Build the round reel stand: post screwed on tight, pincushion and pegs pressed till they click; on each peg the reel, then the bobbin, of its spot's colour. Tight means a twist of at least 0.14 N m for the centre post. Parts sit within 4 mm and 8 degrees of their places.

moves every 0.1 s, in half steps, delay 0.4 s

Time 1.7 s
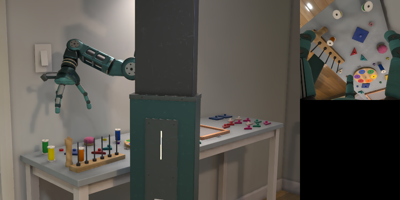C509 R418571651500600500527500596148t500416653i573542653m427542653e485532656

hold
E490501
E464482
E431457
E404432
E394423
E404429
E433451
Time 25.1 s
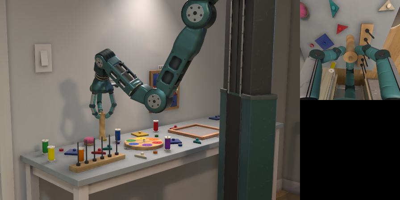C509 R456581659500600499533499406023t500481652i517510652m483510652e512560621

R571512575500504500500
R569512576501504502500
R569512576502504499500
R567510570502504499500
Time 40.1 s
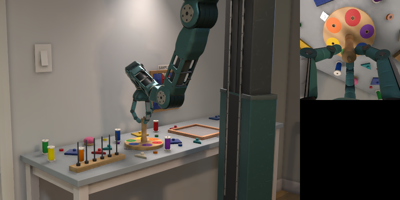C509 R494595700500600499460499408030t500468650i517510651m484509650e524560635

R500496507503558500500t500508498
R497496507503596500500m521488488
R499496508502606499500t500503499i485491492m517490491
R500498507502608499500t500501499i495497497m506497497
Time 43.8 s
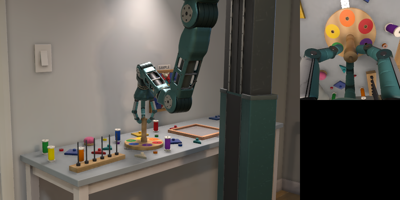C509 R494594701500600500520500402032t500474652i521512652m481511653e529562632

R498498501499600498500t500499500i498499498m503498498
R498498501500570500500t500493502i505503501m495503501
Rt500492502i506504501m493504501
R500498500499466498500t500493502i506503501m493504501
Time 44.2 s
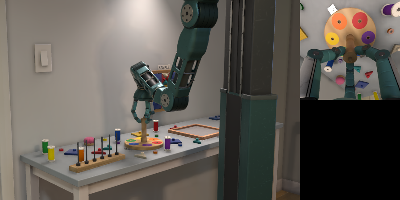C509 R494594701499600500452500412023t500481650i517510651m483510651e522559636

R502500499499414498500t500498501m497502501
R503500498500392500500i501501500
R502500499501390502500t500503500i498499500m503498500
R500500500501390502500t500509499i493496500m508496499
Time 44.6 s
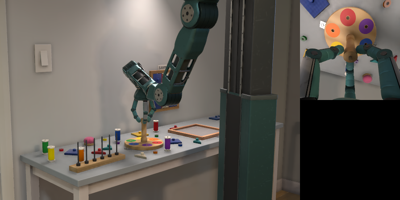C509 R494594701499600500423500436035t500474652i522513652m478513652e520557639

R500500500502404499500t500511499i490494500m510494499
R500500500502480499500t500505500i491495500m505497500
R502500499500560500500t500500499i499500500m501499500
R500502500498598501500t500506497i492495495m510494495
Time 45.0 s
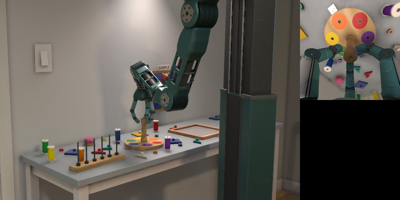C509 R494594701500600500491499400036t500474653i524514652m477513653e528562632

R500502500500606500500t500508496i490495494m511494494
R500500500500606500500t500503500i497498499m503498499
R500500500500600500500t500499501i501501501m499501501
R500500500499568498500t500498501i502501501m498501501
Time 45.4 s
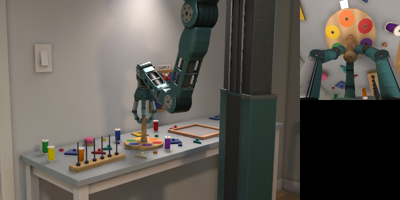C509 R494594701500600500490500401026t500479652i519511653m481511653e526561633

Rt500497500i502501500m497501500
R498500501500466500500t500497500i502501500m497502500
R500500500500416500500t500495500i505503500m495503500
R502500499500392500500t500495500m496502500
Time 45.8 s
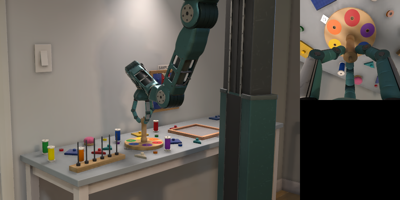C509 R494594701499600500425500434027t500479653i519511653m481511653e519557639

R502498499501388502500t500505499i495497499m505497499
R500498500501390502500t500506499i494497499
R500500500503404500500
R501500502503478500500t500499500i495497500m505497500
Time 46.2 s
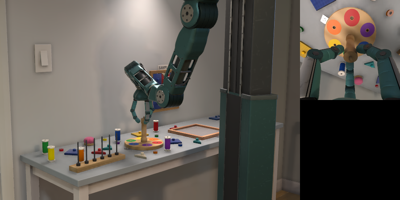C509 R494594701500600499452499412036t500475653i523513653m477513653e524560635

R500500500500560500500t500506498i492495496m508495496
R500500500500598500500t500513494i484491491m517490490
R498502501500606500500t500516493i481489488m520488488
R498500501500608500500t500510495i487492492m514492492
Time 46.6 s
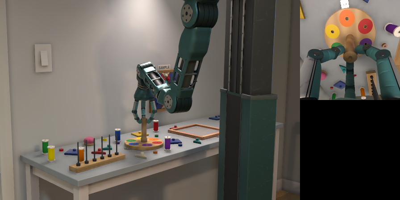C509 R494594701500600500520500402027t500479652i519511653m481511653e529562631

R498498501500602500500t500500499i498499498m503498498
R498498501499570498500t500493501i505503500m495503500
R501498502499528498500t500492501i506504501m493504501
R500498500500468500500t500493501i506504501m493504501
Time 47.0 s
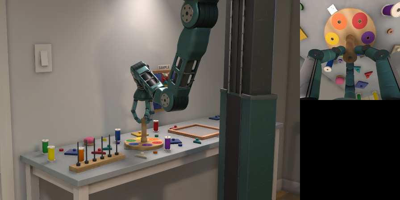C509 R494594701499600500452500412024t500480652i517510652m482510652e522559636

R502500499500416500500t500498500i503502500m497502500
R502500499500392500500
R502500499500388500500t500503500i497499500m503498500
R500500500500390500500t500508500i493496500m508496500
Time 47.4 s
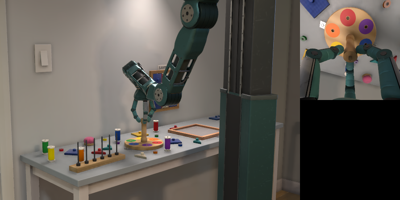C509 R494594701499600500424500436036t500473652i522513652m478513652e520557639

R500500500503406500500t500511500i490494500m510494500
R500500500503480500500t500502499i497498499m503498499
R502500499500560500500t500506497i491495495m509495495
R500502500498598501500t500512493i483490490m517490489
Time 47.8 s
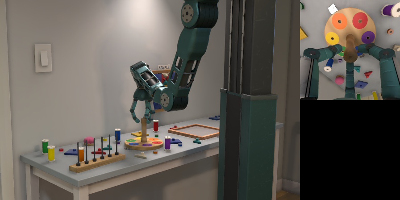C509 R494594701500600499492499400036t500474652i523513652m477513652e527562632

R498500501500606500500t500517492i480488488m522487487
R500498503499606498500m520488488
R501498502499600498500
R500498500502564499500
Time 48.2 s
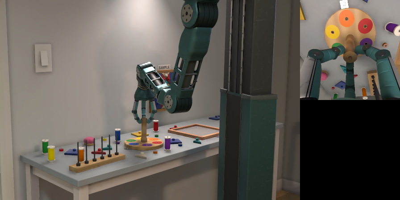C509 R494594700499600500490500401025t500479652i518510651m482510652e526561633

R500498500502524499500
hold
hold
hold
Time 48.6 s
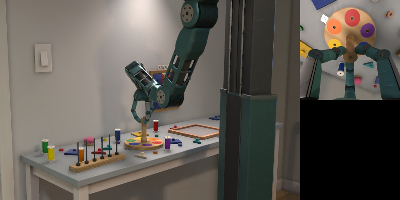C509 R494594701500600500426500432023t500481651i518510651m483510651e519557639

R500498500500510500500t500511495i485491492m515491492
R500498500500516500500t500504499i495497498m505497498
Rt500499500i501500500m499500500
R500500500500506500500t500499500
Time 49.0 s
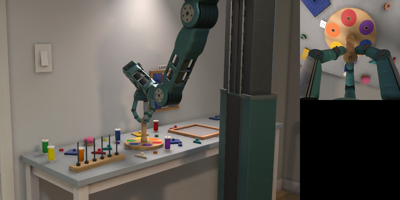C509 R494594701500600500424500435023t500481651i518510651m483510651e519557639

R500500500t500498500i501501500m499501500
Rt500498500i501501500m498501500
Rt500494500i505503500m495503500
Rt500493500i506504500m494504500
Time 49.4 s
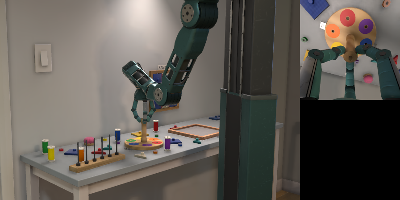C509 R494594701500600501420500440027t500479652i520511652m482511652e518556640

Ri504503500
Rt500497501m497502501
R500490500500496500500m498501501
R500478500500492500500
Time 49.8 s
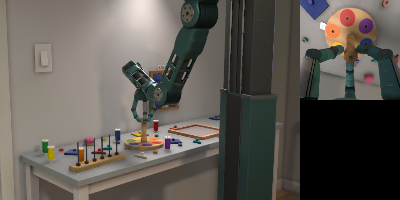C509 R494594701500600500419500441037t500473652i524514652m478513652e518556640

R502464499500486500500t500499500
R502452499500480500500
R497454500500480500500
R493466500500482500500t500499500i501501501m499501500
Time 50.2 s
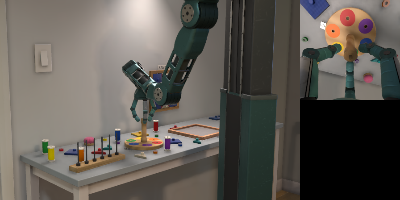C509 R494592701500600500421500438043t500470653i526515652m474515653e518556640

R483474497500480500500t500494500i506504501m494503500
R472474498502474499500t500491500i509505500m491505500
R459474497503468498500t500492500
R450476499504464499500
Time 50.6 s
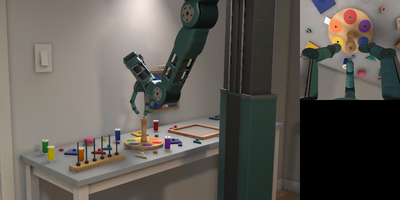C509 R493583701500600500431500428044t500469653i526515652m474515653e517555641

R442484497504462499500
R434492498506460498500
R426502499507462500500
R417510500508462501500
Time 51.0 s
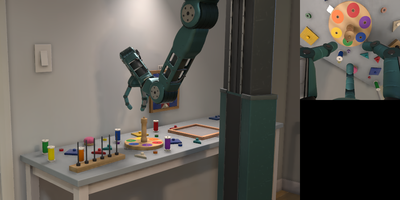C509 R485577700501600502449502414063t500460653i534520652m466520653e514554641

R410524501508462501500
R407536500508462501500
R408546502510464503500
R411554502509464506500
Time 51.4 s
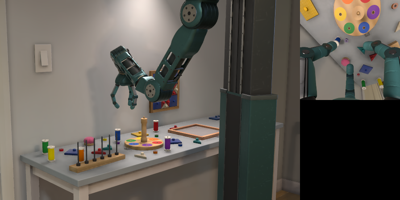C509 R469577700500600508476507403064t500460653i535520652m465520653e508552640

R420560501508462504500
R430562501508462504500
R441560500506462505500
R450556499506462505500
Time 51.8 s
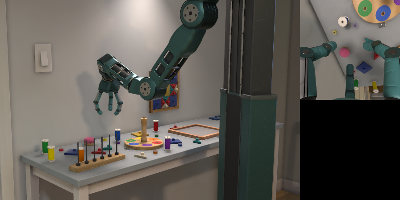C509 R449587701496599513503513401064t500460653i535520652m465520653e503550638

R462548498503466505500
R472540498503470505500
R483530500502478503500
R493524500501486502500
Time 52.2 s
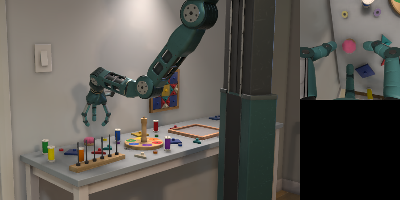C509 R435600701490598516531518407064t500460653i535520652m465520653e501549637

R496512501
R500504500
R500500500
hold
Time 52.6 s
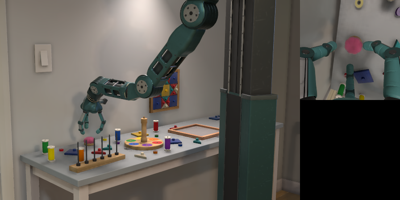C509 R431607701486598515546520414064t500460653i535520652m465520653e500548638

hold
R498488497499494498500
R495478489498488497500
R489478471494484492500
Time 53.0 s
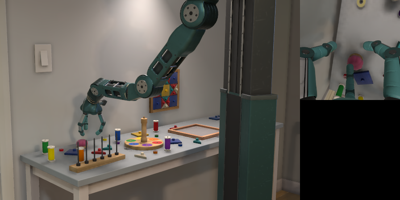C509 R431607701485598515547520414064t500460653i535520652m465520653e500548638

R484488453491478487500
R477506450491476487500
R479524456493476487500
R485526472497482492500
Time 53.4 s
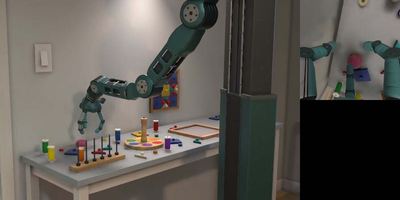C509 R429604698488599512554517417064t500460653i535520652m465520653e500548638

R490518485498488497500
hold
R499502498
hold
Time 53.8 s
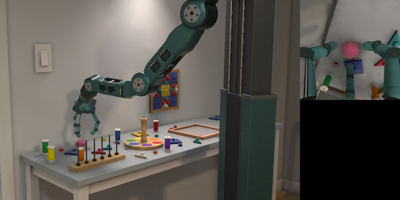C509 R425607688495600506568508427064t500460653i535520652m465520653e496546637

hold
R498512494
R496528491
R497540492
R496544498
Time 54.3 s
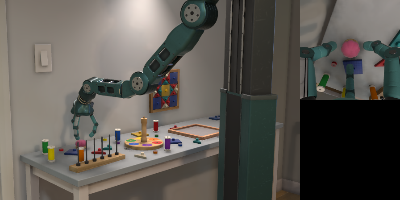C509 R425608688495600505570507428064t500460653i535520652m465520653e495545637

R497538500
R499528498t500503500i498499500m503498500
R502514499t500509500i493496500m508496500
R502506499t500512500i490494500m511494500
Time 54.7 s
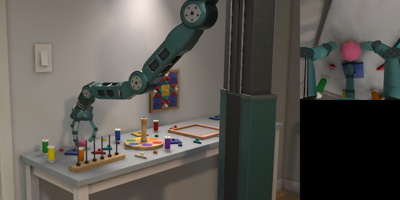C509 R424616686495600505569507428064t500460653i535520652m465520653e494543638

Rt500512500i490494500m511494500
Rt500505500i491495500m506496500
R501504502t500503498i496498498m504498498
Rt500509496i489494495m512493495
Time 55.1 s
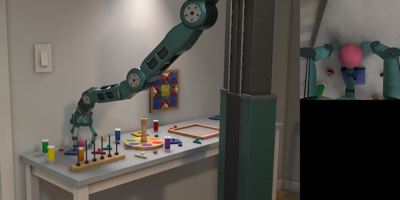C509 R424620686495600505569507428050t500468653i529517652m471517653e492542638

Rt500515494i482490492m519489491
Rt500516494i481489491m520489491
R502500499
R502488499
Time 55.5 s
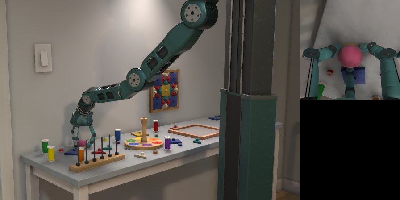C509 R424620686495600505569507428044t500471652i527516652m473515652e492542638

R500474500i481489492
R501464502
R507460503500502500500
R520458508500510500500
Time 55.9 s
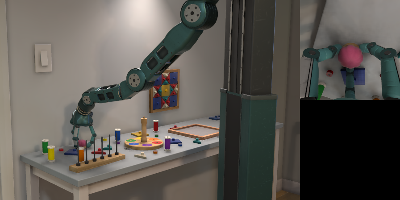C509 R424619686495600505569507428043t500472652i526515652m474515652e493543638

R534454510500520500500
R551446513500530500500
R563438512500534500500
R569434507500536500500
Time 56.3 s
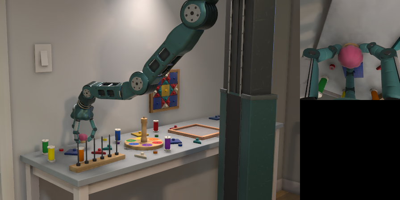C509 R426611687495600505567507426043t500472652i526515652m474515652e496546636

R573434502499538498500
R579436497499538498500
R584440497499536498500
R590452499499536498500
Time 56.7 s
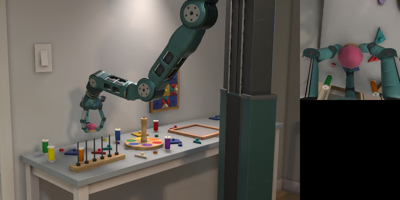C509 R439598689495600507548508412043t500472652i526515652m474515652e504552634

R595464506499538498500
R599476515499538498500
R599486525499536498500
R598494534499536498500
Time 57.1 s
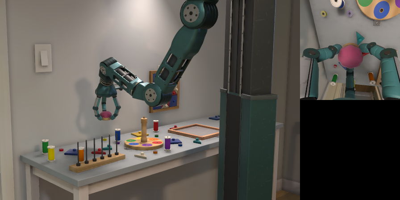C509 R457585689497600507522508403043t500472652i526515652m474515652e511556632

R593498537500536497500
R580502536500532497500
R565504532499526498500
R543508523499518498500
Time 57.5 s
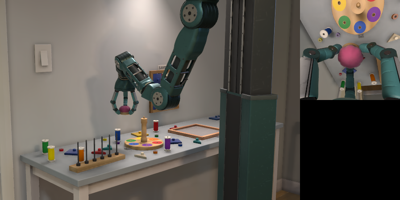C509 R478582694499600507494507400043t500472652i526515652m474515652e518559632

R526508516500510497500
R512506506502504499500
hold
hold
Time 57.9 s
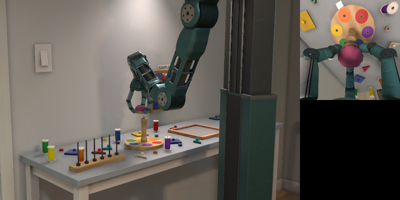C509 R492583700501600506475506403043t500472652i526515652m474515652e522560634

R500498500
R500500500
R500508500499500498500
R500518497
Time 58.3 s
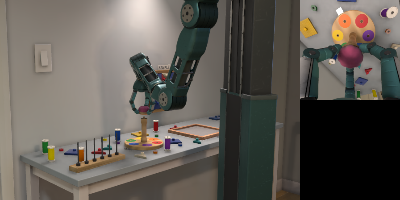C509 R494583701501600507473507404043t500472652i526515652m474515652e523560634

R500520497
R502518499
R500510500
hold
R500500500
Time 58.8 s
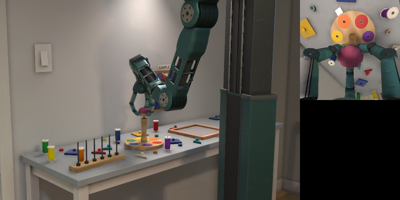C509 R494586701502600507473507404043t500472652i526515652m474515652e524560633

Ri481490492m520490492
Rt500518493i477487489m524488489
R500506500t500527487i466481480m534482480
R500512500t500528486i465480478m536481478
R500514500i464480478m536481478
R500516500i464480478m536481478
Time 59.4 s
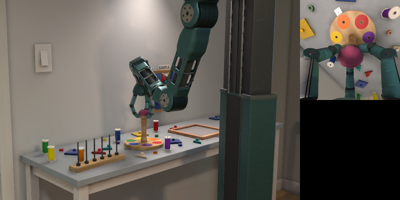C509 R494588701502600507473507404042t500472652i526515652m474515652e524561633

R499522498i465480478m536481478
R499526498m536481478
R500526500
R500522500t500521490i473484486m527484485
